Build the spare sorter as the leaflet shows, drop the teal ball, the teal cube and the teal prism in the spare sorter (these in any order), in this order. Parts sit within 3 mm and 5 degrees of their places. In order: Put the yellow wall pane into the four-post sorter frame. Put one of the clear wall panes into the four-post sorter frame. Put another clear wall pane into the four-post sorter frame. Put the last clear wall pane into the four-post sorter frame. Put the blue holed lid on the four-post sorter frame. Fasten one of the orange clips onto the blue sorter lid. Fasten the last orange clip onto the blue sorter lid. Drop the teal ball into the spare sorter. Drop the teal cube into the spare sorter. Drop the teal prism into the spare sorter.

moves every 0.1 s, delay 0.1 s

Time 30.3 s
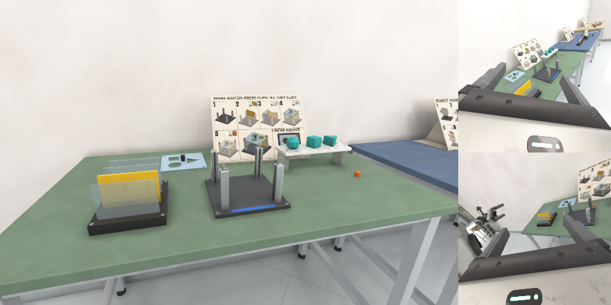C519 R552493279427507568567525570110e626549261 L428496307559507580572541444110e383562253 E492519

hold
R500498500 L500498500
R500494500e500494500 L500493500e500493500
R500487500e499487501 L500487500e500487500
R500482500e500482501 L500482500e500482500
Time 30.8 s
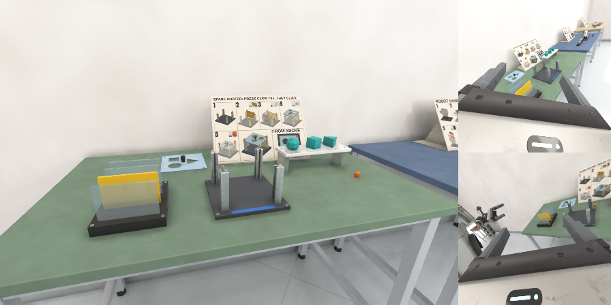C519 R552492279427507568567525570110e626550261 L428495307559507580572541444110e383562253 E492519

R500477500e502477497 L500478500e499477500
R500475500e502475496 L500476500e499475500
R500477500e501477498 L500477500e499477500
R500481500e500481501 L500480500e500481500
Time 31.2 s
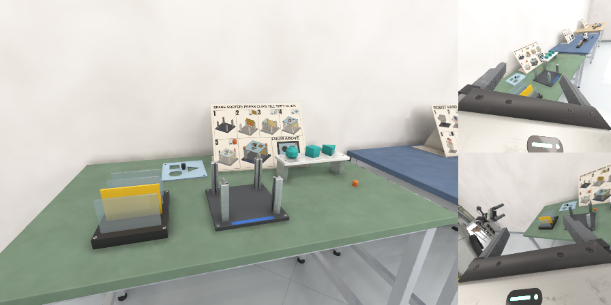C519 R552491279427507568567525570110e627548260 L428494307559507580572541444110e382560253 E492519

R500481500e500481501 L500481500e500481500
R500482500e500482501 L500482500e501482500
R500481500e500482500 L500481500e501482500
R500479500e500479500 L500479500e500479500
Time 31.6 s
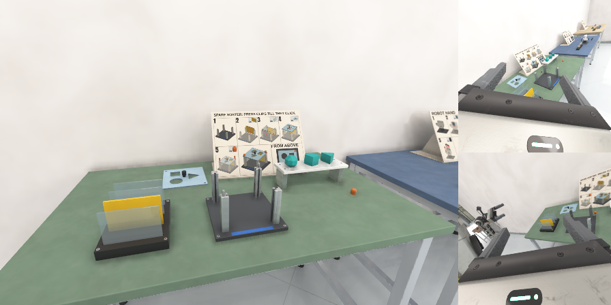C519 R552491279427507568567525570110e627549260 L428494307559507580572541444110e382561253 E492519

R500479500e500479500 L500479500e500479500
R500479500e500479500 L500479500e500479500
R500480500e500480501 L500480500e500480500
R500481500e500481501 L500481499e500481500
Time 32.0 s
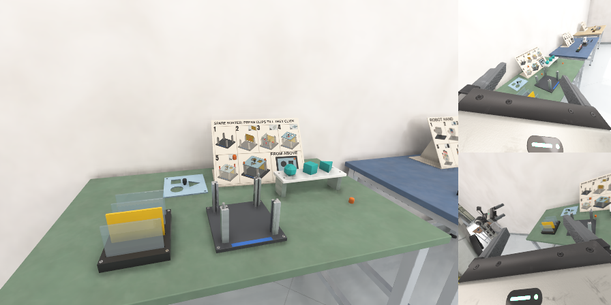C519 R552491279427507568567525570110e627548260 L428494307559507580572541444110e382560253 E492519

R500482500e500482500 L500482500e500482500
R500483500e500483500 L500482500e501483500
R500486500e498486504 L500486500e502486499
R500491500e497491505 L500492500e502492499
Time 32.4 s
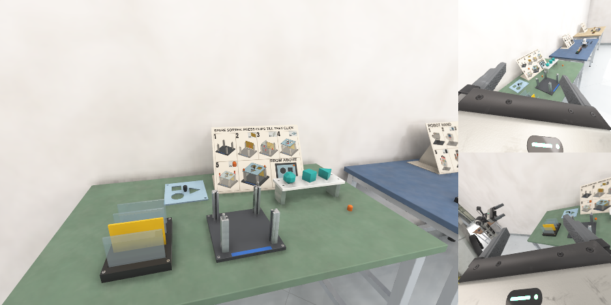C519 R552492279427507568567525570110e627549260 L428494307559507580572541444110e382562253 E492519

hold
hold
L500499500
hold
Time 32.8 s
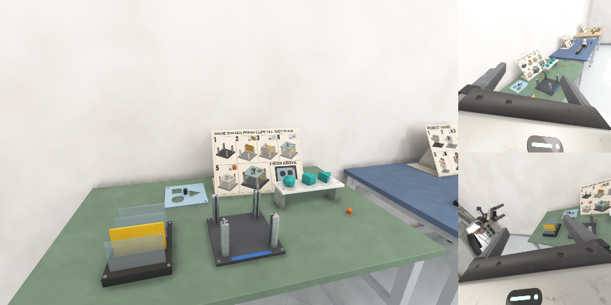C519 R552493279427507568567525570110e626550261 L428496307559507580572541444110e383562253 E492519

hold
B503500498
B513500493
B528500484
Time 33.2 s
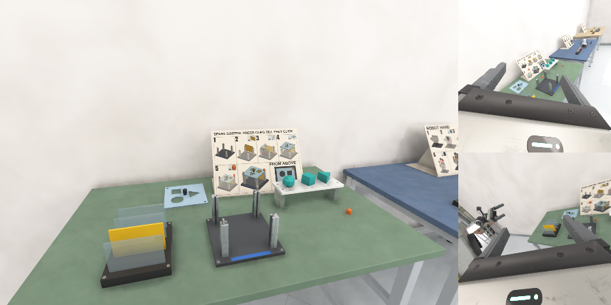C519 R552493279427507568567525570110e626550262 L428495307559507580572541444110e383562253 E492519

B542499476
R500501503 B550499472
L501500502 B550499472
B543499475
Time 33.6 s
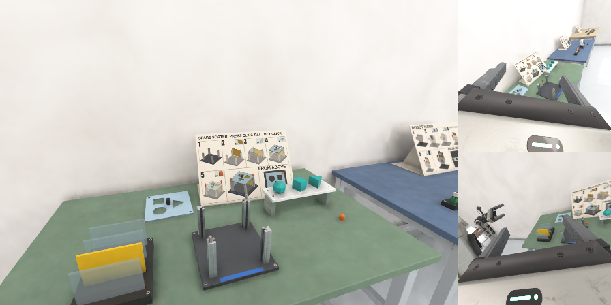C519 R552493279427507568567525570110e626550259 L428496307559507580572541444110e383562248 E492519

B530499482
L500499497 B514499492
R500499497 B506500499
B509500501
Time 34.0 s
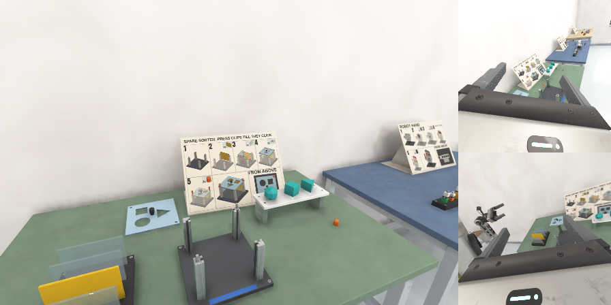C519 R552493279427507567567525570110e626550261 L428496307559507580572541444110e383562252 E492519

B512500500
B509500500
B510500502
B520500506
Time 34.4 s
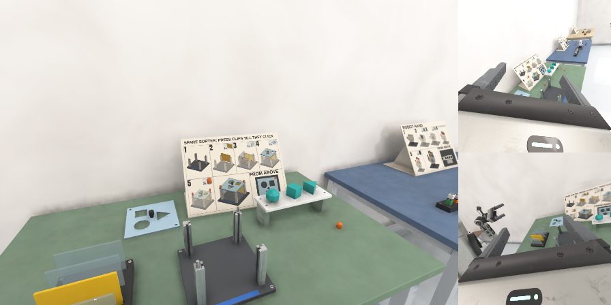C519 R552493279427507568567525570110e626550260 L428496307559507580572541444110e383562252 E492519

B534500510
B546501514
B554501516
B558501517
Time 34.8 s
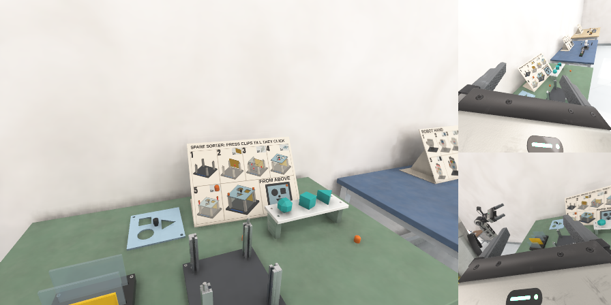C519 R552493279427507568567525570110e627550257 L428496307559507581572541444110e383562250 E492519

B559501517
B556501516
B549501515
B538500512
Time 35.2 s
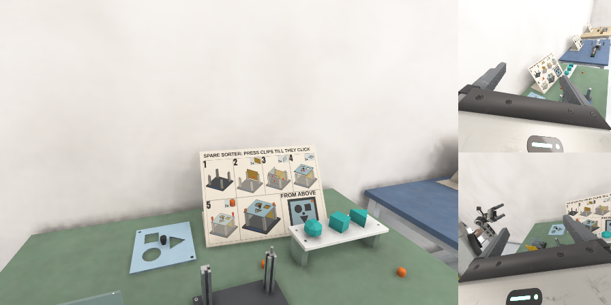C519 R552493279427507568567525570110e627549257 L428496307559507580572541444110e384562250 E492519

B526500508
B512500504
hold
hold
